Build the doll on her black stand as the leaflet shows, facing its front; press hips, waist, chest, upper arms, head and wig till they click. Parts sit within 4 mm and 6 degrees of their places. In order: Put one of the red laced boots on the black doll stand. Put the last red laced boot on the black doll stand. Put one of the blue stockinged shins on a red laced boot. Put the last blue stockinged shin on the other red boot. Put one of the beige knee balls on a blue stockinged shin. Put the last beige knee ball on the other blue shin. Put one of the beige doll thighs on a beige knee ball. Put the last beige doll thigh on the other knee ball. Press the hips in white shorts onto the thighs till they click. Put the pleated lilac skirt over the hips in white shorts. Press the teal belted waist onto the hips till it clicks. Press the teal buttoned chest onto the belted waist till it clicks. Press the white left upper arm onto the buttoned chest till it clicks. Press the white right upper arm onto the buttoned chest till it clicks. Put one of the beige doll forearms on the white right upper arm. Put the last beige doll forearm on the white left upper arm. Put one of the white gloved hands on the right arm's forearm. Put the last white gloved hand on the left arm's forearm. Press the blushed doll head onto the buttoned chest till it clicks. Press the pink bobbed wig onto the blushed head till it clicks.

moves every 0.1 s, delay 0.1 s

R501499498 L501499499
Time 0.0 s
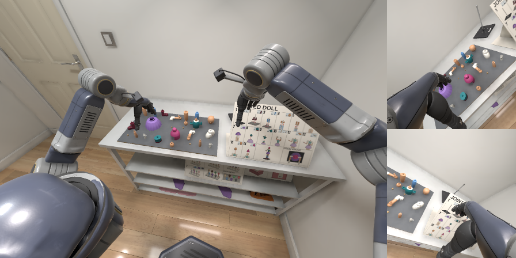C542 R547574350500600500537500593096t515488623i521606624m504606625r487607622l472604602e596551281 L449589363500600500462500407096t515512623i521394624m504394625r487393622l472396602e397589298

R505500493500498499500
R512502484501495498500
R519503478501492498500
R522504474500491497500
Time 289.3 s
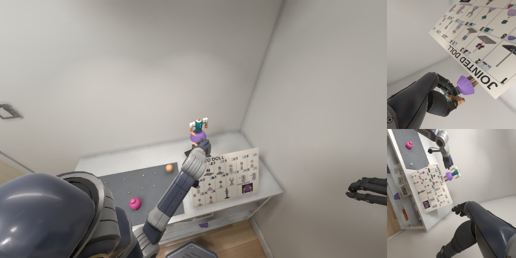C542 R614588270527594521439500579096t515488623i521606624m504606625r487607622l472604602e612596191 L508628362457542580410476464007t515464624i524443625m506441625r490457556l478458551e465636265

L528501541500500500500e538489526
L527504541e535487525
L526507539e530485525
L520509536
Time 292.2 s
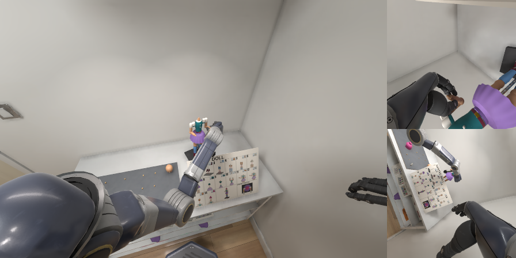C542 R614588270527594521439499579096t515488623i521606624m504606625r487607622l472604602e612596191 L527636399457541580410476464007t515464624i524443625m506442625r490457556l478458551e486624287

L496500502500499500500t500495499i500502500m500503499
Lt500499500i500500501m500500501
Lt500501500i500499500m500498500
Lt500503500i500497500m500497500
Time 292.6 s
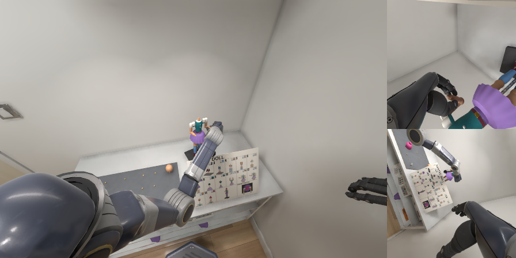C542 R614589270527594521439499579096t515488623i521606624m504606625r487607622l472604602e612596191 L527636399457541580410476464008t515465625i524442626m506441626r490457556l478458551e486624287

Lt500504499i500496499m500496499
Lt500508500i500492500m500492500r500501502l500501501
Lt500507500i500491500m500493500r500501504l501502505
Li500495500m500496500l500501503
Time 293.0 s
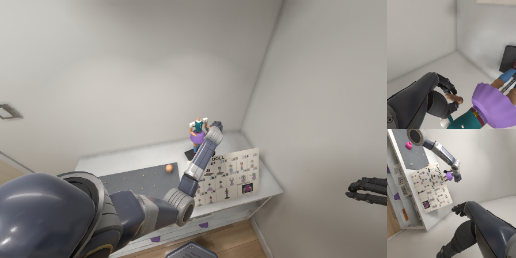C542 R614588270527594521439500579096t515488623i521606624m504606625r487607622l472604602e612596190 L526636399457542580410476464021t515471624i524435625m506434625r490458557l478458551e486624286

Lr500501506l501502506
Lr500501505
L503496495r500501505
L509489487r500500502l500500502
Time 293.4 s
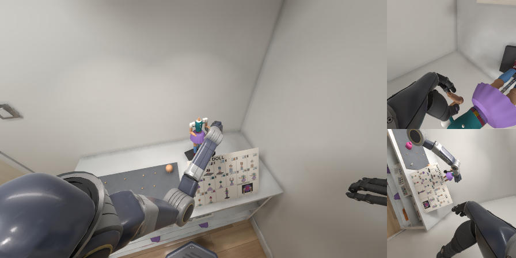C542 R614588270527594521439500579096t515488623i521606624m504606625r487607622l472604602e612596190 L527636399457542580410476464027t515474624i524432625m506432625r490459564l479461558e487624286

L514481478r500500502
L516475469r500500501
L514475462t500501500i500499500m500499500
L508477456
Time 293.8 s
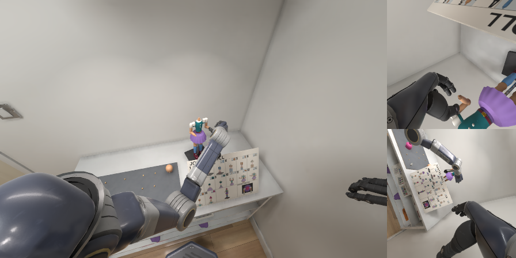C542 R614588270527594521439500579096t515488623i521606624m504606625r487607622l472604602e612596190 L533627388457541580410476464027t515474624i524432625m506432625r490460566l478461559e488625281

L500481453
L492485452
L484491452e483513476
L477498453e476514475
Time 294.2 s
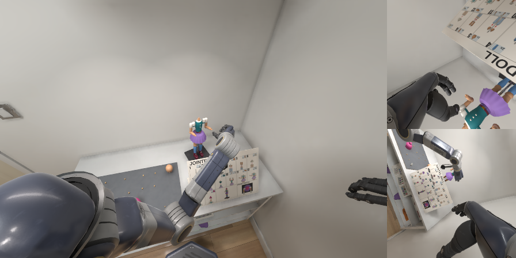C542 R614588270527594521439500579096t515488623i521606624m504606625r487607622l472604602e612596191 L533619367457541580410476464029t515475624i524431625m506431625r490460566l478461559e482630272

L473504455498498499500e471513478
L470507458496497498500
L468510463492494496500
L469513468488492494500
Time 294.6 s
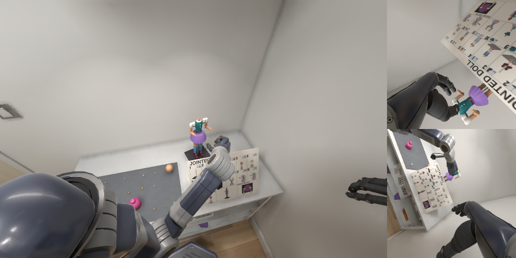C542 R614588270527594521439500579096t515488623i521606624m504606625r487607622l472604602e612596191 L521622348457546577410477463029t515475624i524431625m506431625r490460566l479461559e469635264

L470514473487491493500
L472515477487490492500
L473516479486490491500
L474517481487490491500
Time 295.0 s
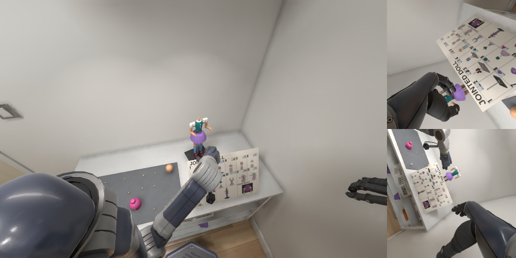C542 R614588270527594521439500579096t515488623i521606624m504606625r487607622l472604602e612596191 L509629336454565561413480455029t515475624i524431625m506431625r490460566l479461559e460636260

L475518483488490490500
L475519484488491490500
L476519485488491490500
L477520487488491489500
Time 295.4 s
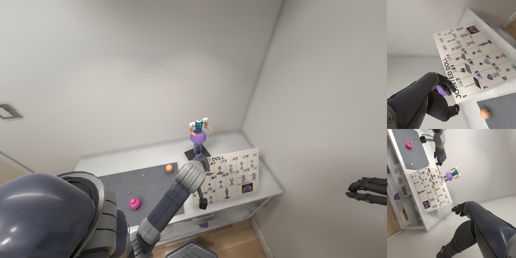C542 R614588270527594521439500579096t515488623i521606624m504606625r487607622l472604602e612596191 L498638328457581541417483447029t515475624i524431625m506431625r490460566l479461559e450636256

L478522488489491488500
L478524488490490488500
L478525489490491488500
L479527490490491488500
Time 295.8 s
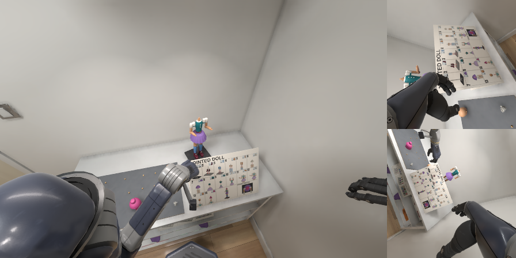C542 R614588270527594521439500579096t515488623i521606624m504606625r487607622l472604602e612596191 L489648322469593520423487438029t515475624i524431625m506431625r490460566l479461559e437633247

L479529491491491488500e472486476
L480531491492491487500
L481533492492491487500
L482537493492491487500
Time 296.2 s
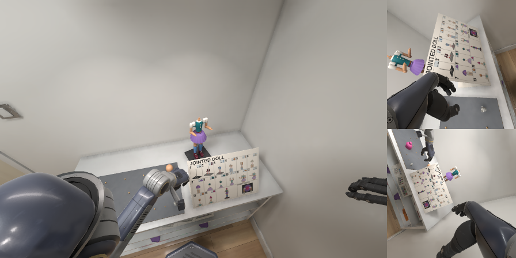C542 R614588271527594521439500579096t515488623i521606624m504606625r487607622l472604602e613596191 L481662318485599503430492429029t515475624i524431625m506431625r490460566l479461559e426627236

L484540493493491486500
L486544494494491486500
L488544496495492488500
L490541497496494490500
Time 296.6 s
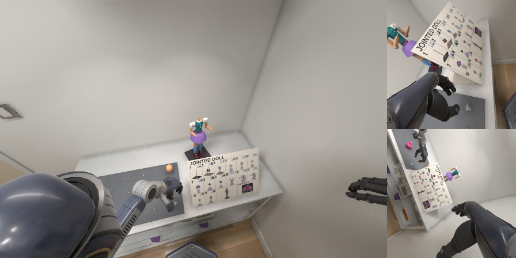C542 R614588271527594521439500579096t515488623i521606624m504606625r487607622l472604602e613596191 L476681315506599491439497421029t515475624i524431625m506431625r490460566l479461559e423623230

L493535498497495492500
L496528499498496494500
L499518499499498496500
L500507499
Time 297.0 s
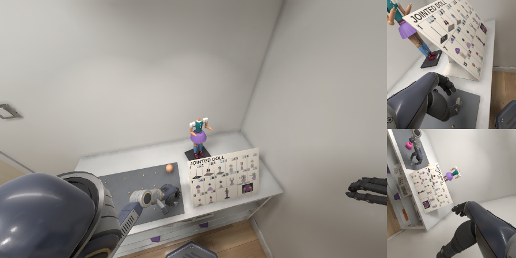C542 R614588270527594521439500579096t515488623i521606624m504606625r487607622l472604602e613596191 L474695314518598488445499417029t515475624i524431625m506431625r490460566l479461559e423623231

hold
hold
L499500499
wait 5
L501499499
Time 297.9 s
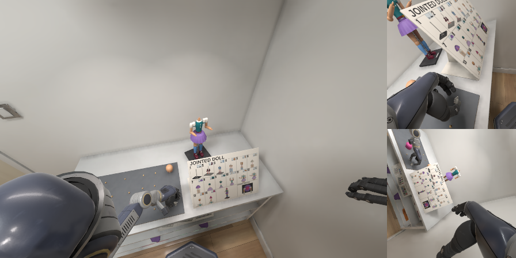C542 R614588271527594521439500579096t515488623i521606624m504606625r487607622l472604602e613596191 L474696314518598488445500417029t515475624i524431625m506431625r490460566l479461559e423623231

hold
hold
hold
L499509500
L499518500
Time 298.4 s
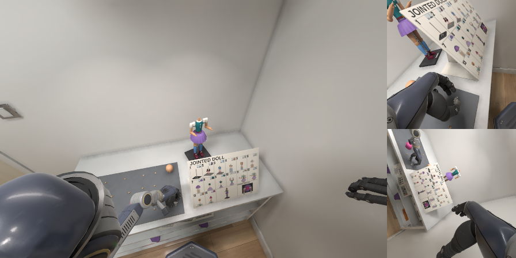C542 R614588271527594521439500579096t515488623i521606624m504606625r487607622l472604602e613596191 L474696314518598488445500417029t515475624i524431625m506431625r490460566l479461559e423623232

L499520500
L499518500
L499513500
L499507499
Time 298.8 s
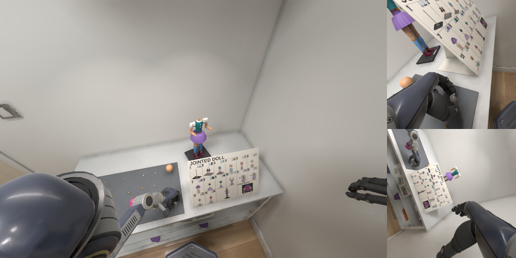C542 R614588270527594521439500579096t515488623i521606624m504606625r487607622l472604602e613596191 L474705314518598487445500417029t515475624i524431625m506431625r490460566l479461559e424625234

hold
L499501499
Lt500495500i500504500m500504500
Lt500494500
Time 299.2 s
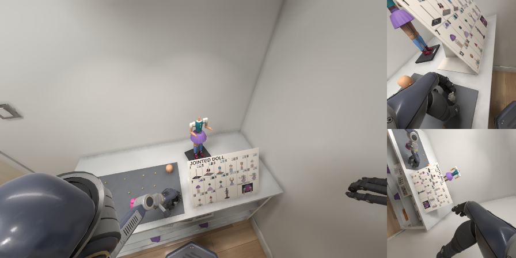C542 R614588271527594521439500579096t515488623i521606624m504606625r487607622l472604602e613596191 L474706315518598488445500417027t515474624i524432625m506432625r490460566l479461559e424625234

Li500505500m500504500
Lt500495500i500505500m500504500
Lt500496500i500505500m500504500
Lt500496500i499505500m500504500
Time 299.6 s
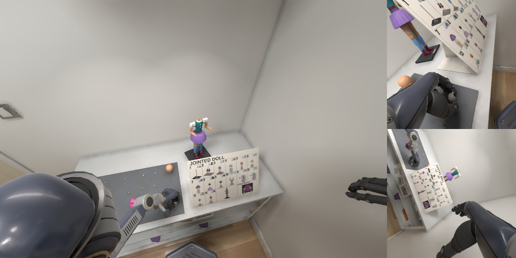C542 R614588271527594521439500579096t515488623i521606624m504606625r487607622l472604602e613596191 L474706315518598488445500417015t515467625i524438625m506437625r490460566l479461559e424625234

Lt500495500i499505500m500504501
Lt500495500i500505500m500504501
Lt500500499i500505500m500504501
Lt500500499i500502500m500505500
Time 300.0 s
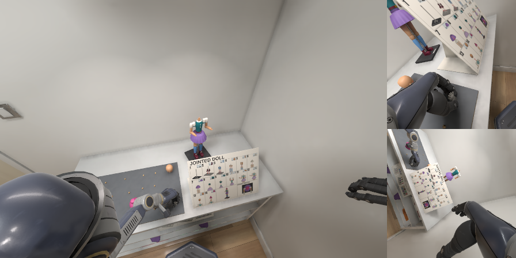C542 R614588271527594521439500579096t515488623i521606624m504606625r487607622l472604602e613596191 L474705315518598488445500417008t515465625i524443626m506441626r490460566l479461559e424625234

Lt501494498m500502499
Lt501488497i499502498m500502498r500500498l500500498
Lt502483496i499504498m500503498r500500497l501500497
Lt501486496i499505498m500504498
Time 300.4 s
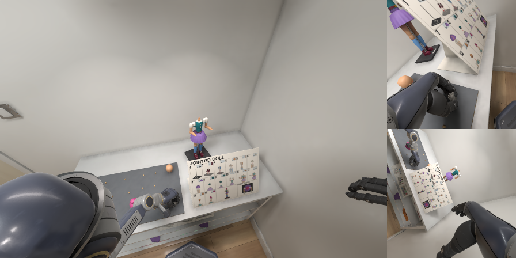C542 R614588271527594521439500579096t515488623i521606624m504606625r487607622l472604602e613596191 L474706315518598488445500417006t515464624i524443625m506441625r490460564l479461558e424625234

L500500500t501488496i499506498m500505498r500500497l501499497
L500495500m499506498r500500497
L500489500l500500498
L500483500r500500497l500500498
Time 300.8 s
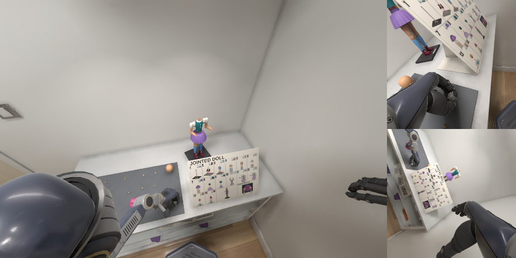C542 R614588270527594521439500579096t515488623i521606624m504606625r487607622l472604602e613596191 L474703314518598488445500417006t515463624i524444625m506441625r490460561l479460555e424624233

L499482500
L499488499r500499497l500499498
L499496499
hold
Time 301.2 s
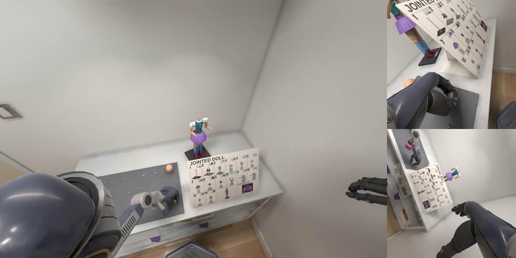C542 R614588271527594521439500579096t515488623i521606624m504606625r487607622l472604602e613596191 L474698314518598488445500417006t515463624i524444625m506441625r490459558l479459552e423623232

Lr499499498l500499499
L500498500
L500487501
L499475503e496497498
L499464506
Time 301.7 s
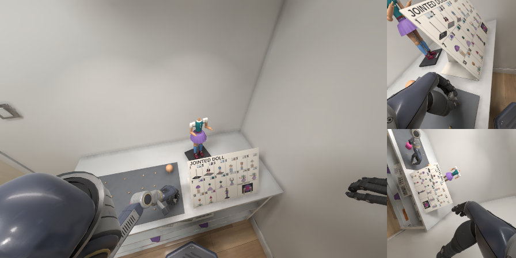C542 R614588271527594521439500579096t515488623i521606624m504606625r487607622l472604602e613596191 L474693315518598488445500417006t515463624i524444625m506441625r490458556l478458551e422623231

L500456510
L500453515
L502452519
L503452523
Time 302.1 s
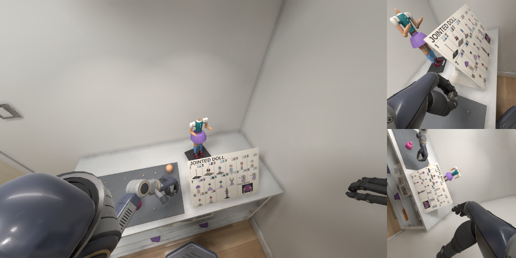C542 R614588271527594521439500579096t515488623i521606624m504606625r487607622l472604602e613596191 L475672322518598488445500417006t515463624i524444625m506441625r490458556l478458551e426626234

L504454524
L506457524506499501500e524516525
L507460523512498503500e517509517
L507464521515497505500
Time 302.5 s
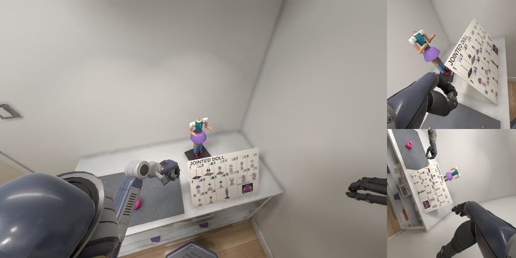C542 R614588270527594521439500579096t515488623i521606624m504606625r487607622l472604602e612596191 L478653333516599497446506416006t515463624i524444625m506441625r490458556l478458551e436632244

L507469520517497505500
L508474519518497504500
L509477519517496505500
L510480518517496505500
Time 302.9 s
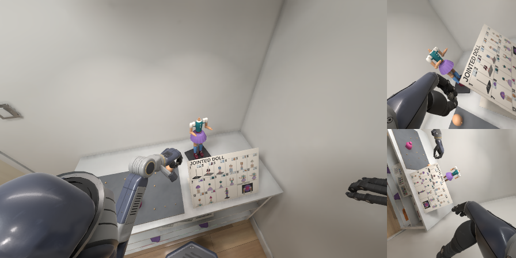C542 R614588270527594521439500579096t515488623i521606624m504606625r487607622l472604602e612596191 L481641343508597523449524417006t515463624i524444625m506441625r490458556l478458551e439634247

L510482518518497505500
L510484518518497505500
L512486518517496505500t500489497m500507497r500499499
L513489518517496505500
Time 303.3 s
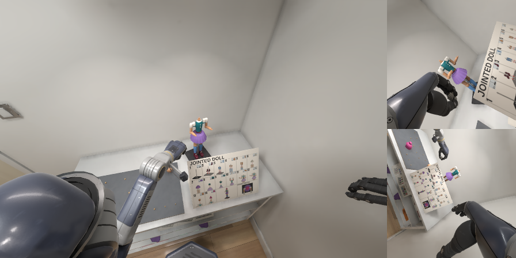C542 R614588270527594521439500579096t515488623i521606624m504606625r487607622l472604602e612596191 L486633352499588548451541423006t515463624i524444625m506441625r490458556l478458551e439634248

L514491518517497506500
L515493519517497506500
L517495520518496506500
L519498522518496506500
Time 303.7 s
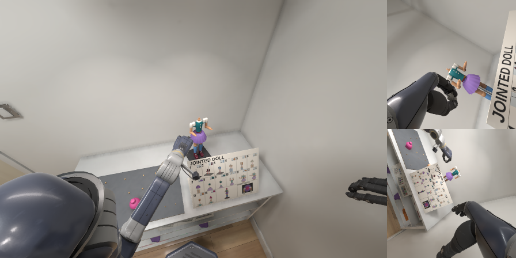C542 R614588270527594521439500579096t515488623i521606624m504606625r487607622l472604602e612596191 L494630362489572568451556433006t514463625i524444625m506441625r490457556l478458551e443635251

L521501522517497506500
L522504521515497505500
L521506519513497505500
L518507516510498504500
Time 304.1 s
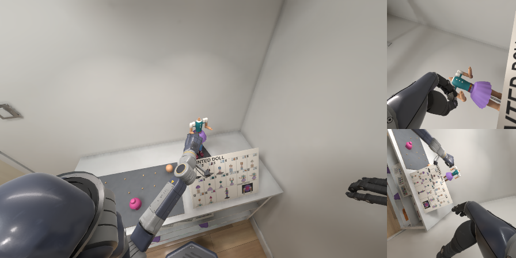C542 R614588270527594521439500579096t515488623i521606624m504606625r487607622l472604602e612596191 L503631372480554582449566445006t514463625i524444625m506441625r490457556l478458551e451636255

L515506512507499502500
L507503506504500501500
hold
L498499500
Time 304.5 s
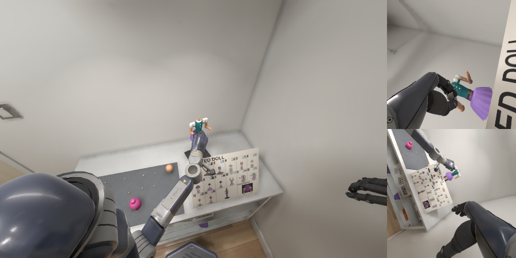C542 R614589270527594521439500579096t515488623i521606624m504606625r487607622l472604602e612596191 L508633375479548585447568449006t514463625i524444625m506441625r490457556l478458551e455637257

hold
hold
hold
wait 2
L497499499
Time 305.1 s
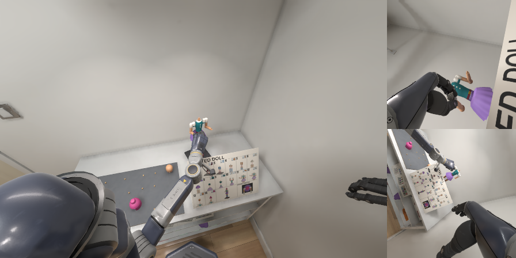C542 R614589270527594521439500579096t515488623i521606624m504606625r487607622l472604602e612596191 L508632375479548585447568449006t514463625i524444625m506441625r490457556l478458551e456637258

hold
Lt502488496i499504499
hold
hold
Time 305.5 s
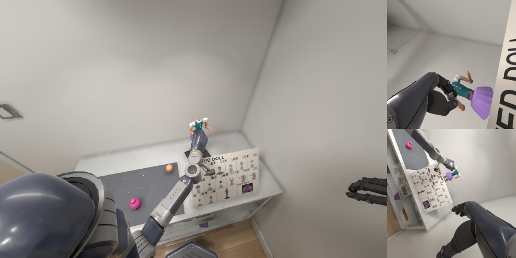C542 R614588270527594521439500579096t515488623i521606624m504606625r487607622l472604602e612596191 L508632375479548585447568449006t515463625i524444625m506441625r490457556l478458551e456637257

L500500500501495499500
L501500500501490499500
L500500501501493499500
L498501504
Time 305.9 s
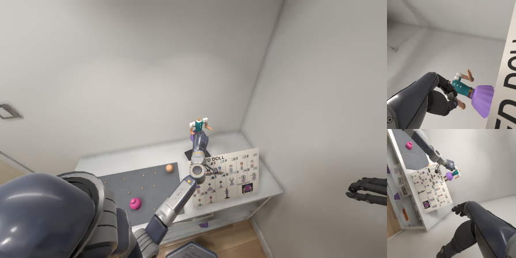C542 R614589270527594521439500579096t515488623i521606624m504606625r487607622l472604602e612596191 L508632376472547584453569445006t515463625i524444625m506441625r490457556l478458551e459636259

L495502506
L494502507
L494503507
L494503507
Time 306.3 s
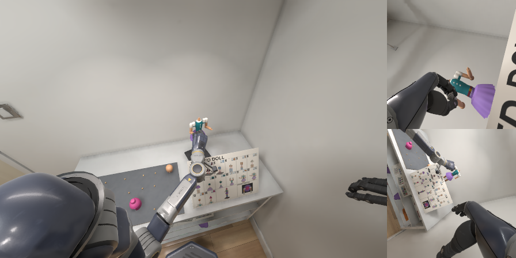C542 R614588270527594521439500579096t515488623i521606624m504606625r487607622l472604602e612596191 L506634379472547584453569445006t515463625i524444625m506441625r490457556l478458551e460636260

hold
L497501501
hold
hold
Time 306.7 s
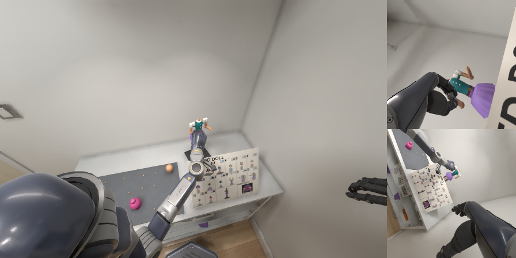C542 R614589271527594521439499579096t515488623i521606624m504606625r487607622l472604602e612596191 L506634380472547584453569445006t515463625i524444625m506441625r490457556l478458551e460636260

Lt501492498m500505498
Lt500497499i500501499m500502499
Lt500501500i500499500m500499500
Lt500502500i500497500m500498500
Lt500503500i500496500m500496500
Lt500504500i500495500m500496500
